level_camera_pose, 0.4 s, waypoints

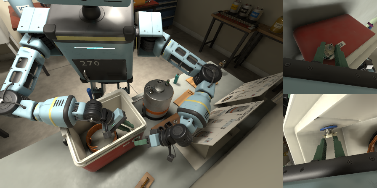R -22 637 318, 71 71 2, -65 66 -38, 20. L 27 644 247, -78 62 8, -59 -69 -42, 25. Base. Camera 1542, 4 76 65, 100 -6 0
R495659330571571502435566462020 L507661312422562508441431458025 B500500500

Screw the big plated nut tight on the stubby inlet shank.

R495659329556583492425546453045 L506661312456584532419478446000
